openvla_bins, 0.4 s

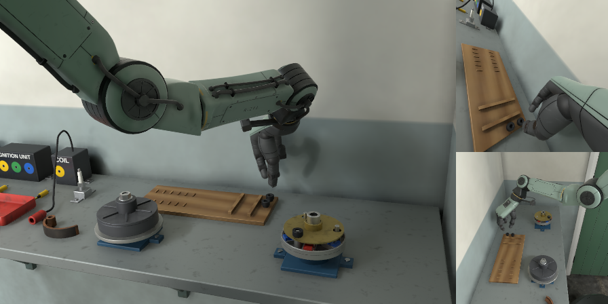R 92 53 1077, 11 92 38, -30 -34 89, 11, tips 20 35 149, 21 78 150, 8 53 89, -14 49 80. Base. Camera 493, -5 -94 -34

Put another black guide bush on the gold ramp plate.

130 143 134 128 128 128 26 128 128 128 128 128 128 128 128 128 128 128 128 128 128 128
